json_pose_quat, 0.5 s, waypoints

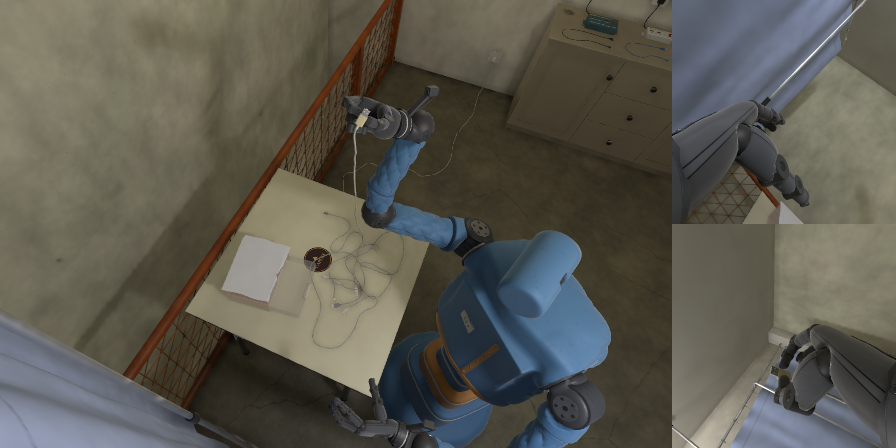R 420 -336 1810, 55 66 51, 71 -69 12, 3, tips 17 32 108, 25 57 109, 6 45 63, -14 43 56. L 541 25 1218, 14 -99 5, -95 -15 -27, 96, tips 17 13 122, 29 -106 124, 6 -107 125, -18 -107 121. Camera 690 181 2377, -21 -48 -85, -93 37 3
{"right": {"position": [0.420, -0.336, 1.810], "rotation": [0.311, -0.433, -0.239, -0.811], "gripper": 0.003, "thumb": [0.017, 0.032, 0.108], "index": [0.025, 0.057, 0.109], "middle": [0.006, 0.045, 0.063], "ring": [-0.014, 0.043, 0.056]}, "left": {"position": [0.541, 0.025, 1.218], "rotation": [0.397, 0.455, -0.519, 0.605], "gripper": 0.096, "thumb": [0.017, 0.013, 0.122], "index": [0.029, -0.106, 0.124], "middle": [0.006, -0.107, 0.125], "ring": [-0.018, -0.107, 0.121]}}

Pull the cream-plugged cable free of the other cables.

{"right": {"position": [0.385, -0.313, 1.924], "rotation": [0.290, -0.356, -0.187, -0.869], "gripper": 0.000, "thumb": [0.020, 0.042, 0.102], "index": [0.024, 0.048, 0.104], "middle": [0.006, 0.045, 0.064], "ring": [-0.013, 0.043, 0.056]}}
